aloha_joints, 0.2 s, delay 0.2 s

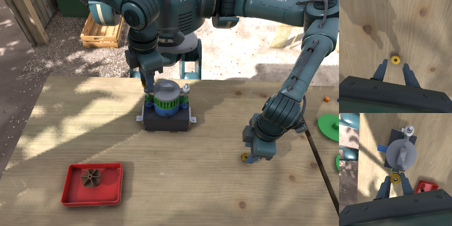R joints 143 15 -125 102 -41 71 124, 392 -49 187, 0 0 -100, 88 47 0, 27. L joints 112 38 -123 81 111 -76 116, 536 254 52, -1 0 -100, 99 -15 -1, 42. Torso joints 268. Base. Camera 822 7 640, -58 1 -81, -1 100 2
[1.961, 0.666, -2.145, 1.415, 1.944, -1.323, 2.029, 0.39, 2.497, 0.270, -2.177, 1.781, -0.712, 1.239, 2.158, 0.25, 0.268, 0.000, 0.000, 0.000]

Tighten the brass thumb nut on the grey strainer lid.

[1.961, 0.666, -2.145, 1.415, 1.944, -1.322, 2.028, 0.39, 2.571, 0.208, -2.271, 1.777, -0.609, 1.184, 2.591, 0.34, 0.268, 0.000, 0.000, 0.000]
